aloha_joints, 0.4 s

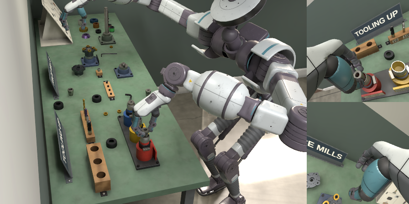R joints 127 92 -69 101 -106 80 -147, 644 -681 1038, 1 0 -100, 91 -42 1, 62, tips 22 17 153, 30 99 155, 6 100 154. L joints 136 56 -88 122 68 -79 64, 712 176 967, 0 0 -100, -100 6 1, 18, tips 21 -37 153, 34 -75 155, 9 -75 155. Torso joints 278. Camera 1293 1104 1851, -45 -69 -57, -85 53 4
[2.379, 0.984, -1.532, 2.127, 1.178, -1.383, 1.116, 0.15, 0.021, -0.037, 0.153, 0.034, -0.075, 0.155, 0.009, -0.075, 0.155, 2.210, 1.603, -1.201, 1.769, -1.852, 1.390, -2.567, 0.52, 0.022, 0.017, 0.153, 0.030, 0.099, 0.155, 0.006, 0.100, 0.154, 0.278]

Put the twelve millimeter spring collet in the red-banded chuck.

[2.359, 0.987, -1.538, 2.132, 1.156, -1.372, 1.124, 0.02, 0.023, -0.053, 0.149, 0.032, -0.067, 0.153, 0.008, -0.068, 0.152, 2.210, 1.602, -1.201, 1.768, -1.852, 1.390, -2.567, 0.53, 0.022, 0.016, 0.153, 0.030, 0.099, 0.155, 0.006, 0.100, 0.154, 0.278]
